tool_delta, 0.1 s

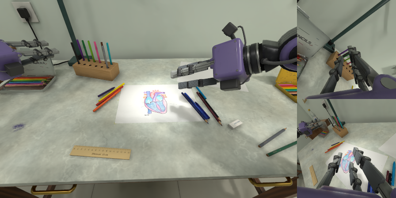R 100 219 355, -71 52 48, 71 54 46, 30. L -381 200 492, 42 18 89, 41 -91 -1, 22. Camera 347, 0 66 75, 100 0 0

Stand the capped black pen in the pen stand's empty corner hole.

R500500501500500500500 L501506483508497500538
